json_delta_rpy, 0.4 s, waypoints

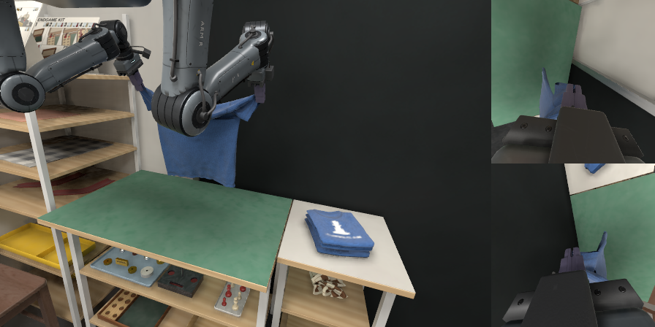R 476 -251 510, 53 0 -85, -85 0 -53, 3. L 477 249 511, 52 0 -86, 86 1 52, 3. Base. Camera -373 -460 571, 91 26 -33, 30 -95 7

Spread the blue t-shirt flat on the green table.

{"right": {"position": {"x": 38.6, "y": 0.0, "z": 98.5}, "rotation": {"roll": 0.0, "pitch": -14.7, "yaw": 0.0}, "grip": 0.01}, "left": {"position": {"x": 38.4, "y": 0.1, "z": 98.2}, "rotation": {"roll": 0.4, "pitch": -15.2, "yaw": -0.1}, "grip": 0.00}, "base": {"forward": 0.1, "left": 0.2, "turn_left": 0.0}}
